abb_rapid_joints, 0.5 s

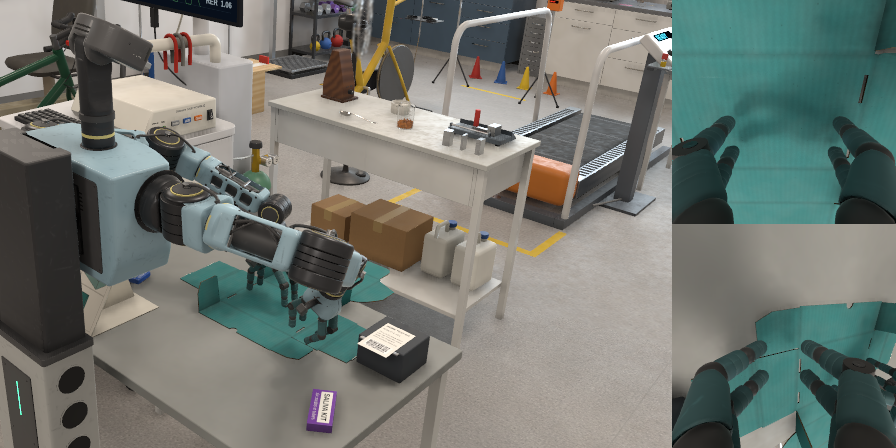R joints 93 84 -121 115 105 -53 -72, 367 -284 64, -1 44 -90, -2 90 44, 34, tips 18 -25 131, 19 25 131, -19 26 131, -19 -25 131. L joints 82 -8 -112 59 94 -68 -21, 469 -80 33, -1 0 -100, -2 100 0, 101, tips 19 59 131, 19 -59 131, -19 -59 131, -19 59 131. Torso joints 686. Base. Camera -728 -1196 968, 72 56 -41, 64 -77 7
T_ROB_R: MoveAbsJ [92.6,83.8,-121.1,114.5,105.0,-52.6,-72.5], vmax, fine, tool0;
T_ROB_R: g_MoveTo 34.2;
T_ROB_R: Set_thumb [18.5,-25.0,131.2];
T_ROB_R: Set_index [18.6,25.4,131.2];
T_ROB_R: Set_middle [-18.6,25.9,131.4];
T_ROB_R: Set_ring [-18.6,-25.4,131.3];
T_ROB_L: MoveAbsJ [81.8,-7.9,-111.7,58.6,94.0,-68.0,-21.3], vmax, fine, tool0;
T_ROB_L: g_MoveTo 101.3;
T_ROB_L: Set_thumb [18.8,58.7,131.2];
T_ROB_L: Set_index [18.6,-58.8,131.0];
T_ROB_L: Set_middle [-18.6,-59.0,131.0];
T_ROB_L: Set_ring [-18.6,58.7,131.1];
Set_torso [686.0];
Set_base [0.0,0.0,0.0];

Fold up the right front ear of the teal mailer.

T_ROB_R: MoveAbsJ [91.7,86.3,-121.4,116.0,103.7,-52.5,-73.3], vmax, fine, tool0;
T_ROB_R: g_MoveTo 34.9;
T_ROB_R: Set_thumb [18.5,-25.3,131.2];
T_ROB_R: Set_index [18.6,25.3,131.2];
T_ROB_R: Set_middle [-18.6,26.2,131.6];
T_ROB_R: Set_ring [-18.6,-25.3,131.4];
T_ROB_L: MoveAbsJ [81.3,-8.9,-112.0,57.0,93.7,-68.3,-21.6], vmax, fine, tool0;
T_ROB_L: g_MoveTo 101.9;
T_ROB_L: Set_thumb [18.7,59.0,131.2];
T_ROB_L: Set_index [18.6,-59.2,131.0];
T_ROB_L: Set_middle [-18.6,-59.4,131.0];
T_ROB_L: Set_ring [-18.6,59.1,130.7];
